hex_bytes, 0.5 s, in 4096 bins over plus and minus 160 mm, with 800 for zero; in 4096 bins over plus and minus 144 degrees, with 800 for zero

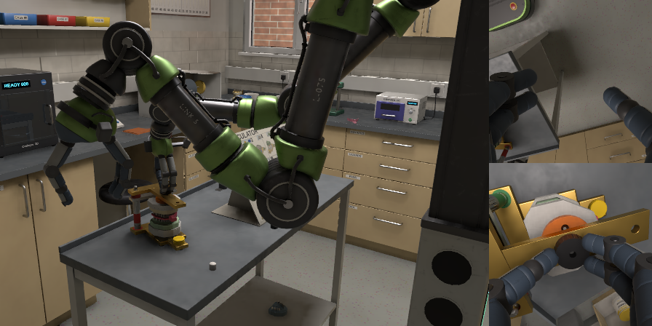R -216 428 1168, 9 98 -15, 49 -17 -86, 21, tips 0 -19 145, 12 19 147, -12 19 147. L -242 257 668, 0 100 0, -84 0 -54, 60, tips 0 39 145, 12 -38 146, -12 -38 147. Base. Camera 590, 1 29 96, 100 -2 0

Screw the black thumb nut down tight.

82A80585F7FD7D38EFF9580089279E80077B7BE80077A7BD800800800800800800858800800800800800800800800800800800800
